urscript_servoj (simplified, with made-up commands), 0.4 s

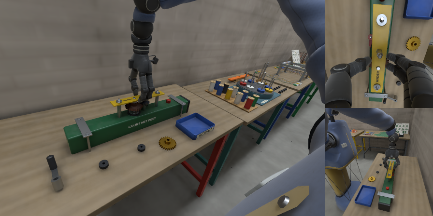R joints 131 31 -126 117 -64 25 -10, 679 -149 167, 0 0 -100, -100 -2 0, 40, tips 0 -32 177, 15 30 178, -15 31 178. Torso joints 562. Camera 152 163 472, 65 -56 -51, -60 -79 11
servoj([2.2824, 0.5367, -2.1925, 2.0403, -1.1138, 0.4311, -0.1805])
rq_move(188)
set_thumb([0.000, -0.032, 0.177])
set_index([0.015, 0.030, 0.178])
set_middle([-0.015, 0.031, 0.178])
set_torso([0.562])

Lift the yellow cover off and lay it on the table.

servoj([2.2725, 0.5375, -2.1927, 2.0429, -1.1100, 0.4208, -0.1759])
rq_move(220)
set_thumb([0.000, -0.019, 0.174])
set_index([0.015, 0.019, 0.176])
set_middle([-0.015, 0.022, 0.176])
